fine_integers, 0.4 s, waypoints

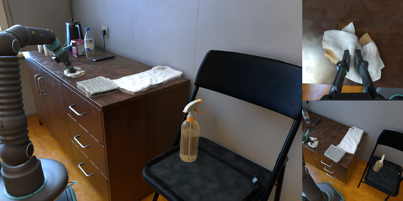R 387 446 702, 45 14 -88, 28 -96 -1, 11. Camera 180 -992 1127, 41 82 -41, 89 -45 0
38674,44603,70247,-29424,-4157,-7430,1126

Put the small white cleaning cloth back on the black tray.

43519,40432,70010,-29536,-4040,-7339,607
